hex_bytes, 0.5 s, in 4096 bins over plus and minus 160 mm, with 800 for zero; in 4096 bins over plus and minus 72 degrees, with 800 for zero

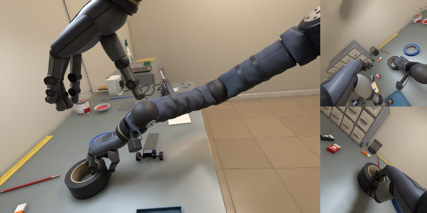R -214 375 374, -24 97 -3, -97 -24 -8, 16, tips 15 31 124, 24 61 126, 7 63 125, -10 40 59, -21 39 53. L -105 96 263, 0 100 0, 100 0 -9, 96, tips 15 12 123, 21 -106 124, 4 -106 125, -13 -107 122, -28 -104 102. Camera 410, -5 43 90, 99 12 0

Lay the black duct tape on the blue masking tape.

51D8555E1800800800FEE80984B7DA7FC7DC7EA7FA7D47EB7F68227E47FB80E7E9800800800800800800000800800800800800800800800800800800800800800800
